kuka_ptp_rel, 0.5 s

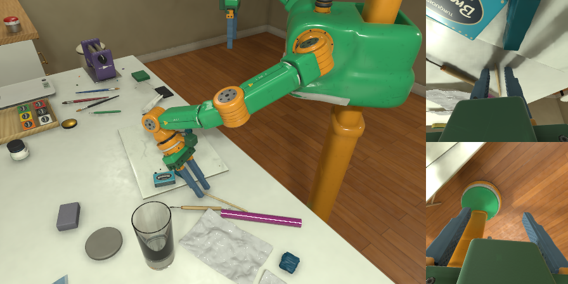R joints 117 42 -85 110 -62 104 -108, 308 -132 258, 0 0 -100, 0 -100 0, 80. L joints 64 37 -77 46 71 -107 -10, 311 331 15, -54 17 -82, -31 -95 0, 22. Torso joints 737. Camera 166 872 630, 16 -76 -63, -98 -20 -1

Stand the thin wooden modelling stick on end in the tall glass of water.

R: PTP_REL {A1 0.00, A2 -0.06, A3 -0.01, A4 -0.02, A5 0.00, A6 -0.01, A7 0.03}
L: PTP_REL {A1 -0.12, A2 0.04, A3 0.00, A4 -0.07, A5 0.01, A6 0.07, A7 -0.09}
L: GRIP(0.2)
